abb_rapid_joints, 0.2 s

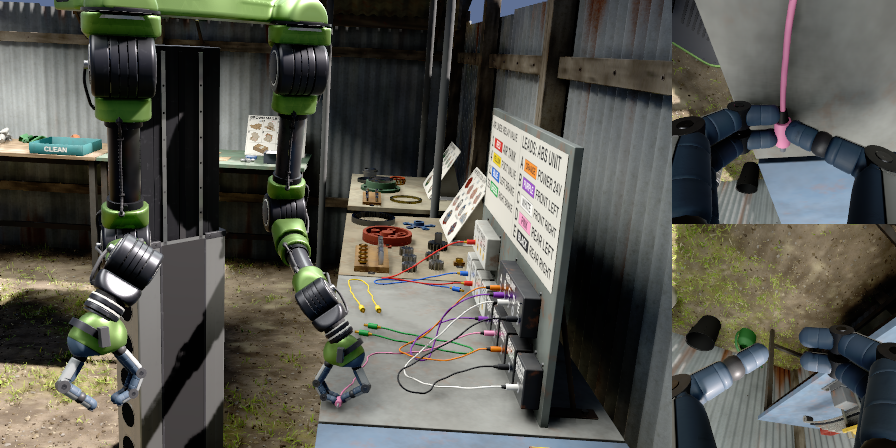R joints 26 -16 123 -35 -82 -103, 370 -419 192, 26 -5 -96, 18 98 0, 25, tips 0 -21 130, 12 20 131, -12 20 131. L joints -27 -21 97 -38 -52 -101, 359 128 9, 9 -14 -99, 85 53 0, 4, tips 0 10 126, 12 -11 130, -12 -12 130. Torso joints 821. Base. Camera 1354 -896 766, -69 68 -24, 70 72 5
T_ROB_R: MoveAbsJ [25.9,-16.2,123.4,-34.7,-82.2,-103.1], vmax, fine, tool0;
T_ROB_R: g_MoveTo 24.6;
T_ROB_R: Set_thumb [0.0,-21.3,129.9];
T_ROB_R: Set_index [11.5,20.4,131.1];
T_ROB_R: Set_middle [-11.5,20.4,131.1];
T_ROB_L: MoveAbsJ [-26.7,-21.2,97.1,-37.8,-52.3,-100.7], vmax, fine, tool0;
T_ROB_L: g_MoveTo 4.2;
T_ROB_L: Set_thumb [0.0,9.7,125.9];
T_ROB_L: Set_index [11.5,-11.4,129.9];
T_ROB_L: Set_middle [-11.5,-11.7,130.4];
Set_torso [821.0];
Set_base [0.0,0.0,0.0];

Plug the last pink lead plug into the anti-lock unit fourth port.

T_ROB_R: g_MoveTo 24.4;
T_ROB_R: Set_thumb [0.0,-21.2,129.9];
T_ROB_R: Set_index [11.5,20.5,130.5];
T_ROB_R: Set_middle [-11.5,20.8,130.7];
T_ROB_L: MoveAbsJ [-27.0,-24.0,107.4,-36.9,-61.6,-100.4], vmax, fine, tool0;
T_ROB_L: g_MoveTo 0.0;
T_ROB_L: Set_thumb [0.0,-3.2,118.9];
T_ROB_L: Set_index [11.5,1.2,123.3];
T_ROB_L: Set_middle [-11.5,1.8,122.9];
